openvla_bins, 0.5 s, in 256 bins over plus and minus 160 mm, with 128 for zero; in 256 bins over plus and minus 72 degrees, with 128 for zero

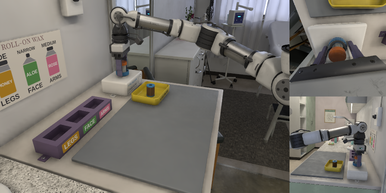R -97 -112 936, 1 90 44, -19 43 -88, 66. Base. Camera 385, 0 -90 -43

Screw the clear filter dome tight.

128 128 128 128 133 130 104 128 128 128
